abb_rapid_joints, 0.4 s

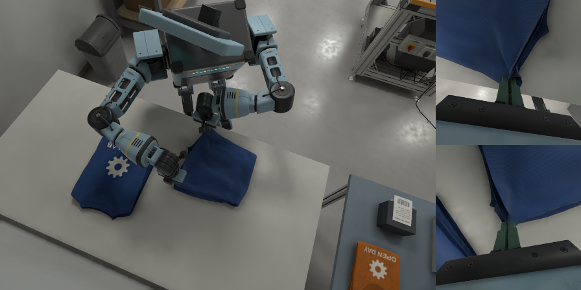R joints 113 46 -85 95 -95 88 -95, 555 -254 62, 3 3 -100, 59 80 5, 2. L joints 127 0 -99 111 -88 82 73, 334 -59 64, 3 5 -100, -61 -79 -6, 3. Torso joints 364. Base. Camera 915 -196 1159, -40 14 -91, 24 97 4
T_ROB_R: MoveAbsJ [113.5,46.1,-84.9,94.9,-94.7,88.0,-95.0], vmax, fine, tool0;
T_ROB_R: g_MoveTo 2.5;
T_ROB_L: MoveAbsJ [126.9,0.4,-99.3,111.4,-87.8,82.0,73.0], vmax, fine, tool0;
T_ROB_L: g_MoveTo 3.4;
Set_torso [364.2];
Set_base [0.0,0.0,0.0];

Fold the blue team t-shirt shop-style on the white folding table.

T_ROB_R: MoveAbsJ [117.3,42.0,-83.5,90.9,-92.3,93.3,-94.8], vmax, fine, tool0;
T_ROB_R: g_MoveTo 0.0;
T_ROB_L: MoveAbsJ [129.4,4.8,-95.0,112.6,-83.4,84.1,69.6], vmax, fine, tool0;
T_ROB_L: g_MoveTo 0.0;
Set_base [0.2,0.2,0.0];
